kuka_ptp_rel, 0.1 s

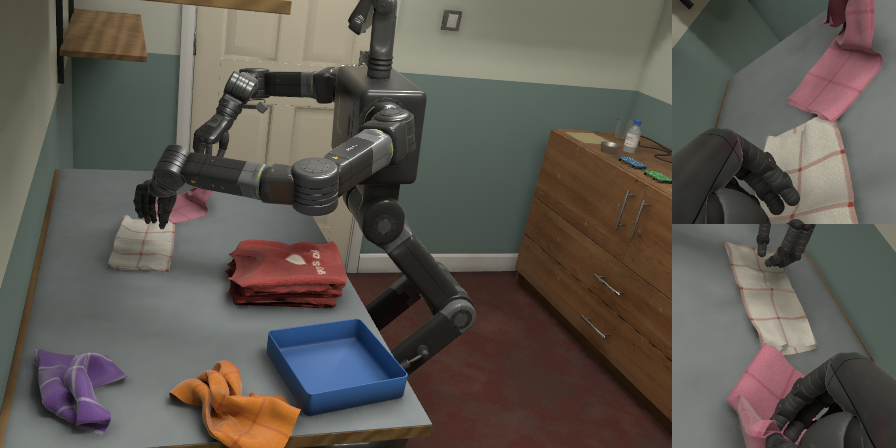R joints 76 45 -73 125 62 -73 40, 408 -80 120, -5 -2 -100, 77 63 -5, 0, tips 17 42 122, 21 57 125, 4 57 124, -12 54 122, -28 55 110. L joints 80 48 -82 78 115 -57 -54, 549 191 77, 3 -11 -99, -29 95 -11, 11, tips 15 -35 125, 21 -60 125, 4 -61 125, -12 -55 122, -28 -60 109. Torso joints 275. Base. Camera 586 1742 784, -26 -88 -40, -96 23 13

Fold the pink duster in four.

R: PTP_REL {A1 -0.69, A2 0.90, A3 -0.10, A4 1.51, A5 -1.57, A6 0.48, A7 0.68}
L: PTP_REL {A1 0.32, A2 0.03, A3 -0.83, A4 3.11, A5 -2.20, A6 1.80, A7 4.78}
L: GRIP(2.4)
L: SET_thumb({thumb_x 0.0, thumb_y -1.1, thumb_z 0.0})
L: SET_index({index_x 0.0, index_y 1.7, index_z 0.0})
L: SET_middle({middle_x 0.0, middle_y 1.2, middle_z 0.0})
L: SET_little({little_x 0.9, little_y 1.7, little_z 0.0})
